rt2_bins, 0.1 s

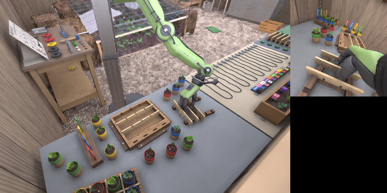R 294 -608 862, 2 -26 -97, -97 -22 4, 17, tips 15 31 124, 24 62 125, 6 62 125, -10 40 66. Base. Camera -38 -1103 1485, 13 71 -69, 98 -19 -2

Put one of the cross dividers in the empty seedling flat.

0 128 128 128 128 128 128 211 128 128 128 128 128 128 128 128 128 128 128 128 128 128 128
